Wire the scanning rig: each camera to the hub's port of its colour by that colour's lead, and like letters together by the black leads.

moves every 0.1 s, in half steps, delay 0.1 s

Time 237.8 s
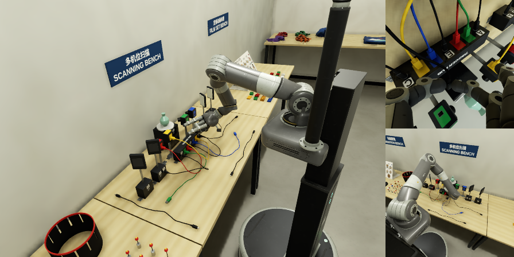C532 R485710580419558490461434436009t500481659i530595676m500513660r470601674e524593528

R428502502490468507500e506540544
R445506505493480504500e503534530
R463508507
R481504506
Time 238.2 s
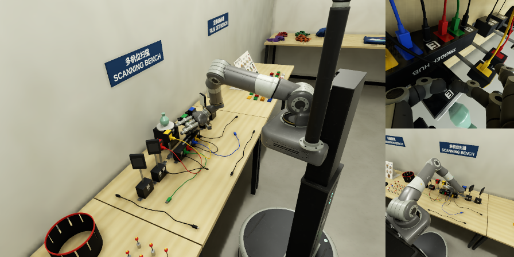C532 R469710579422552465480427434009t500481659i530595676m500513660r470601674e525601537

R496500504501500501500
hold
hold
hold
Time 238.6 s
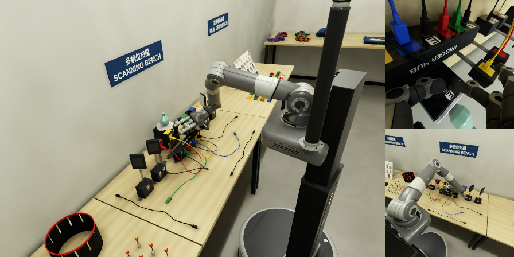C532 R467711580422552465481427434009t500481659i530595676m500513660r470601674e525602537

hold
R499498501
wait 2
R501500501
hold
